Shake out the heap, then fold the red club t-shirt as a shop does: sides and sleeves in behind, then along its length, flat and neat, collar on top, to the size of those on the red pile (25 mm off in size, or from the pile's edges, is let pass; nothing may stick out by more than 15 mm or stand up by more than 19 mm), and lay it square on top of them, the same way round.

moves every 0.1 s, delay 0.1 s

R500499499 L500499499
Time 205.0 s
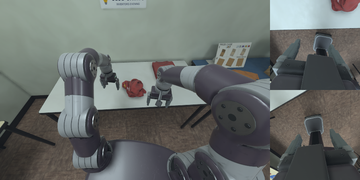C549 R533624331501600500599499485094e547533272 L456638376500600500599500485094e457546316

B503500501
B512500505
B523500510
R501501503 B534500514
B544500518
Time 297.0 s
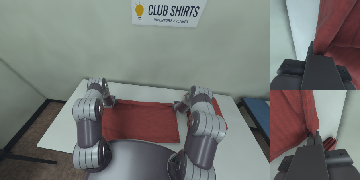C549 R596703378522577560506437578006e575591324 L446702397494571570486569429008e452593340

R501488503499500501500 L501485507499501500500
R501488505499500501500 L502486511498501499500
R501489507499500501500 L503487516497500499500
R501494508499500501500 L503492519497500499500
R502499510499500501500 L503499520498501499500
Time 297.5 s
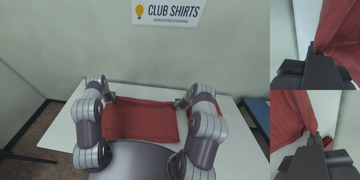C549 R597697381521579558508439579006e575587323 L447695404495574568486566427008e453588340

R502502511499500501500 L503502521498501500500
R501503511499500501500 L504503520498501500500
R501505510498500501500 L504506519498500499500
R502506511 L503509518498500499500
R502508509499500501500 L502510514498500499500
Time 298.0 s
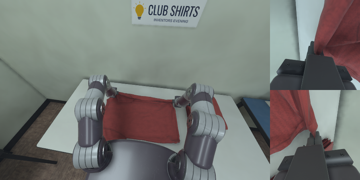C549 R598700387520581556509442581006e575592326 L449698416496577564486563424008e454595344

R501508506499500501500 L502511510498500499500
R501508504 L502510507
R500506503500501500500 L501509504499500500500
R500503502 L500504502
R500500500500500500500
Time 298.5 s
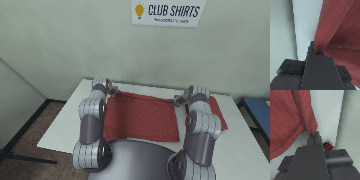C549 R598704391519582554511443582006e575596327 L450704421497579561487561422008e454601345

L500499499
hold
hold
hold
L500498499500500500505
L500498499500500500515
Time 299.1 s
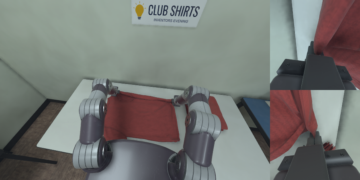C549 R598704391519582554510444582006e575596327 L450704421497579561487561422013e454601345

L500497499
L499497499500500500511
L498496499
L498495500
hold
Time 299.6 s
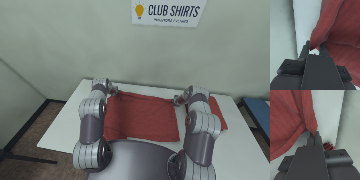C549 R598704391519582554510443582006e575596327 L449702421497579561487560421034e454600345

L499498499
hold
hold
L493498501501500501500
L485498502500500502500
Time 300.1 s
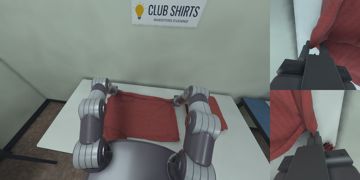C549 R598704391519582554510443582006e575596327 L448702421496579562486561422034e453600345

L478497502499499502500
L475494501499498502500
L477490499497497501500
L481486496494496500505
L491486493493493496500
